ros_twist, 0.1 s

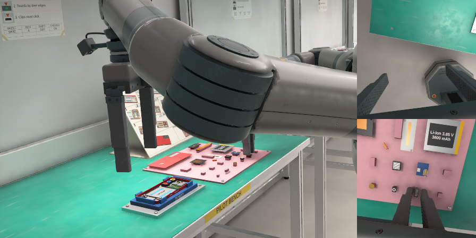R 426 -422 25, 0 0 -100, -33 -94 0, 19. L 529 320 247, 0 0 -100, 0 -100 0, 128. Camera 233 1052 476, 27 -94 -22, -96 -26 -7

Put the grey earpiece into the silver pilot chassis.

right_twist: {linear: {x: -0.003, y: -0.003, z: -0.001}, angular: {x: 0.00, y: 0.00, z: 0.00}}
right_gripper: {position: 0.019}
left_twist: {linear: {x: 0.000, y: 0.000, z: 0.000}, angular: {x: 0.00, y: 0.00, z: 0.00}}
left_gripper: {position: 0.128}
